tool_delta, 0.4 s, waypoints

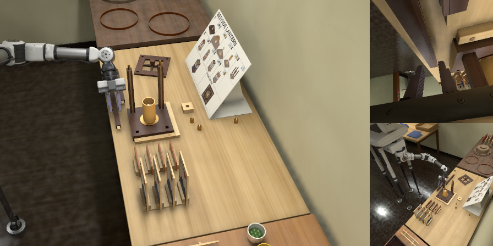R -258 1230 1329, 17 71 -69, 97 -1 24, 27. Base. Camera 1275, 2 70 71, 100 -2 0

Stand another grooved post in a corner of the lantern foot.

R518500520499500499485 B500500500
